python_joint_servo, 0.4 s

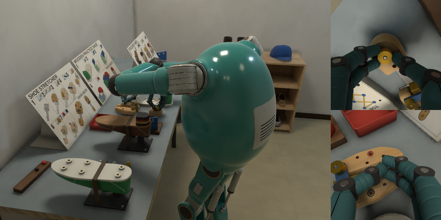R joints 64 13 -32 40 91 -69 12, 572 59 52, -2 80 -60, 100 3 0, 0, tips 0 -5 144, 12 3 146, -12 3 145. L joints 75 27 -70 97 -107 91 161, 388 -5 57, -1 0 -100, 21 98 0, 16, tips 0 17 146, 12 -15 147, -12 -15 147. Torso joints 488. Base. Camera -641 1038 834, 60 -64 -48, -73 -68 0
right.servo_j([1.115, 0.229, -0.556, 0.705, 1.596, -1.207, 0.214])
right.gripper.move(0.000)
right.move_thumb(0.000, -0.005, 0.144)
right.move_index(0.012, 0.003, 0.146)
right.move_middle(-0.012, 0.003, 0.145)
left.servo_j([1.310, 0.469, -1.222, 1.698, -1.867, 1.589, 2.810])
left.gripper.move(0.016)
left.move_thumb(0.000, 0.017, 0.146)
left.move_index(0.012, -0.015, 0.147)
left.move_middle(-0.012, -0.015, 0.147)
torso.move(0.488)
base.move(0.000, 0.000, 0.000)

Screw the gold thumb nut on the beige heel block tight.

right.servo_j([1.114, 0.229, -0.558, 0.703, 1.594, -1.207, 0.214])
right.move_thumb(0.000, -0.004, 0.144)
right.move_index(0.012, 0.002, 0.146)
right.move_middle(-0.012, 0.003, 0.146)
left.servo_j([1.368, 0.481, -1.289, 1.696, -1.826, 1.534, 2.065])
left.gripper.move(0.000)
left.move_thumb(0.000, 0.010, 0.143)
left.move_index(0.012, -0.011, 0.145)
left.move_middle(-0.012, -0.011, 0.145)
